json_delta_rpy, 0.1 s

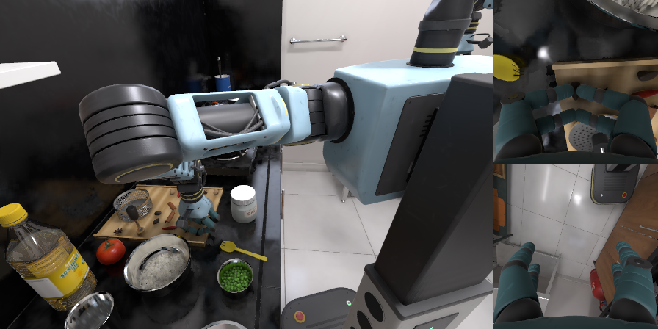R 331 -402 337, 0 0 -100, 0 100 0, 112, tips 19 -66 131, 19 66 131, -19 66 131, -19 -66 131. L 191 464 11, 0 0 -100, 39 92 0, 2, tips 19 9 108, 19 -10 109, -19 -6 107, -19 6 107. Base. Camera -300 404 535, 83 -16 -54, -22 -97 -5

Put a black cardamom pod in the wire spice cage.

{"left": {"position": {"x": -0.2, "y": 0.2, "z": 1.6}, "grip": 0.00, "index": {"index_x": 0.0, "index_y": 1.0, "index_z": -1.0}, "middle": {"middle_x": 0.0, "middle_y": 1.3, "middle_z": -1.1}, "ring": {"ring_x": 0.0, "ring_y": -1.3, "ring_z": -1.1}}}
